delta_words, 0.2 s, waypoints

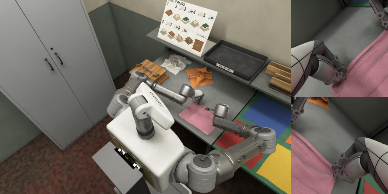R 370 1253 823, 0 100 0, 56 0 83, 0, tips 17 41 135, 26 52 135, 4 50 134, -11 43 68. L 236 1253 954, 0 100 0, -85 0 -53, 0, tips 17 -41 135, 25 -54 136, 9 -54 136, -11 -43 69. Base. Camera 2050, -10 76 64, 99 14 0

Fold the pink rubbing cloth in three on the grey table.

R right 1 near 1 tipaway 0 open 1t503522492i497492497m501492496r500500498 L left 1 tipaway 0t503476491i497512495m498510494r500500497 B500500500
